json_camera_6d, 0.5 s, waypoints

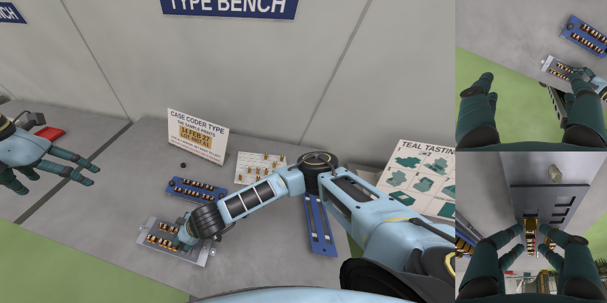R -151 277 521, -47 51 72, -26 70 -67, 24, tips 19 -20 131, 19 20 131, -19 19 131, -19 -19 131. L -390 63 351, 0 67 74, 99 -12 11, 112, tips 19 66 131, 19 -66 131, -19 -66 131, -19 66 131. Base. Camera 620, 0 -67 -74
{"right": {"position": [-0.151, 0.277, 0.521], "rotation": [0.843, 0.500, 0.196, -0.258, 0.696, -0.670], "gripper": 0.024, "thumb": [0.019, -0.020, 0.131], "index": [0.019, 0.020, 0.131], "middle": [-0.019, 0.019, 0.131], "ring": [-0.019, -0.019, 0.131]}, "left": {"position": [-0.390, 0.063, 0.351], "rotation": [-0.166, -0.729, 0.664, 0.986, -0.122, 0.113], "gripper": 0.112, "thumb": [0.019, 0.066, 0.131], "index": [0.019, -0.066, 0.131], "middle": [-0.019, -0.066, 0.131], "ring": [-0.019, 0.066, 0.131]}, "base": [0.000, 0.000, 0.000]}

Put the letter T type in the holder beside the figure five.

{"right": {"position": [-0.149, 0.266, 0.509], "rotation": [0.845, 0.498, 0.197, -0.254, 0.697, -0.671], "gripper": 0.023, "thumb": [0.019, -0.020, 0.131], "index": [0.019, 0.020, 0.131], "middle": [-0.019, 0.020, 0.131], "ring": [-0.019, -0.020, 0.131]}, "left": {"position": [-0.390, 0.063, 0.351], "rotation": [-0.166, -0.729, 0.664, 0.986, -0.122, 0.114], "gripper": 0.112, "thumb": [0.019, 0.066, 0.131], "index": [0.019, -0.066, 0.131], "middle": [-0.019, -0.066, 0.131], "ring": [-0.019, 0.066, 0.131]}, "base": [0.000, 0.000, 0.000]}
